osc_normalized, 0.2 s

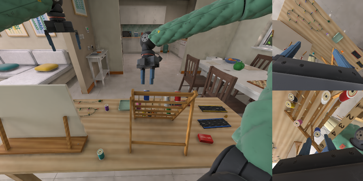R 525 -315 1132, -43 26 -87, -87 -36 32, 44. L 839 6 1277, 0 0 -100, 0 -100 0, 110. Base. Camera 142 -46 1372, 75 -40 -53, -47 -88 0

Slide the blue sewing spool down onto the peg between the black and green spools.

[-0.009, 0.008, -0.020, 0.000, 0.000, 0.000, 0.20, 0.000, 0.000, 0.000, 0.000, 0.000, 0.000, -1.00, 0.000, 0.000, 0.000]
